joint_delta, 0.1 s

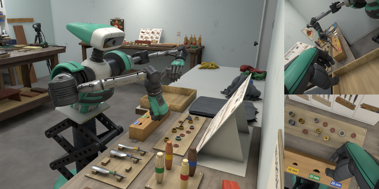R joints 120 53 -94 101 110 -84 66, 496 -130 98, -56 39 -73, 77 -7 -63, 9, tips 15 30 125, 15 64 126, 6 44 74, -10 40 66, -21 39 60. L joints 69 91 -40 106 147 -80 -68, 427 291 150, 3 -34 -94, -8 94 -34, 34, tips 15 -22 125, 21 -71 125, 4 -71 126, -12 -72 122, -27 -74 109. Torso joints 136. Base. Camera 901 -1038 524, -43 84 -32, 89 45 0

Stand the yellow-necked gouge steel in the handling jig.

R544507467529427431651499t500500500i500500500m500500500r500500500l500500500 L500500500500500500500499t500500500i500500500m500500500l500500500 B500500500
